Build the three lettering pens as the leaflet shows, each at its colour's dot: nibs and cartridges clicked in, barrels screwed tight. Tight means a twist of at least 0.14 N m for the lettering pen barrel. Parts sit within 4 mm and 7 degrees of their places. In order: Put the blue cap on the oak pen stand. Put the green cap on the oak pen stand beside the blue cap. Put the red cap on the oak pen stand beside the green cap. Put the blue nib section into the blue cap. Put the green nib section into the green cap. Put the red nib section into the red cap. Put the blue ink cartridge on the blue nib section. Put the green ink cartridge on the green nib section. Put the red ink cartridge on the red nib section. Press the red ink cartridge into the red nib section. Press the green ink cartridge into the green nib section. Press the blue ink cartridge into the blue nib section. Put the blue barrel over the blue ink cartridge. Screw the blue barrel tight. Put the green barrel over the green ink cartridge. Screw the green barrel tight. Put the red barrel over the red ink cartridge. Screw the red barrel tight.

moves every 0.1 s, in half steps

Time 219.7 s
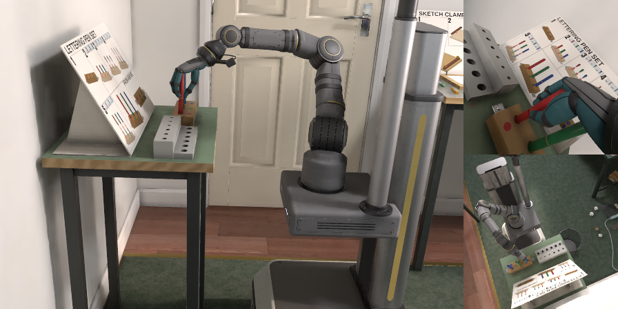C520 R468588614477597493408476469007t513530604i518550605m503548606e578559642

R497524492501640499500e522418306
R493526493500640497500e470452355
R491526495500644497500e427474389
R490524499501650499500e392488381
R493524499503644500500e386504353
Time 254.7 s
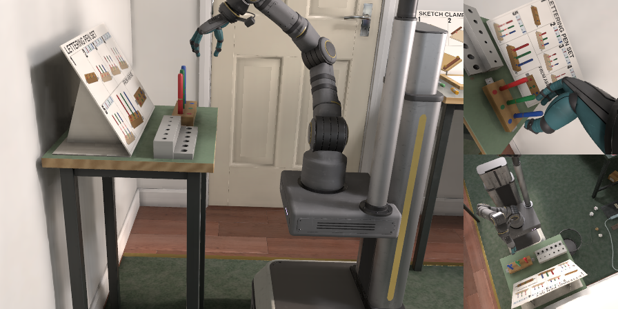C520 R485559625491596525403497476040t512513605i518565606m503565605e570563648

R513502510503470491500
R507502507
R503502503
hold
R500504500500500500500
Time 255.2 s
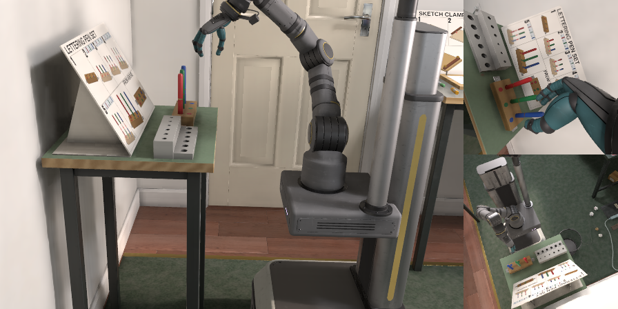C520 R486559626492597525406500467040t512513605i518565606m503565605e569565650

hold
hold
hold
hold
hold
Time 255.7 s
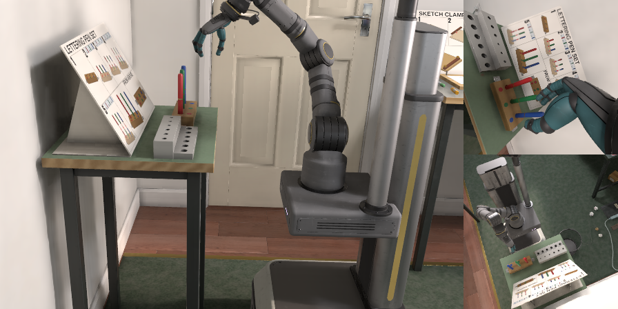C520 R486559626492597525406500467040t512513605i518565606m503565605e569565650

done
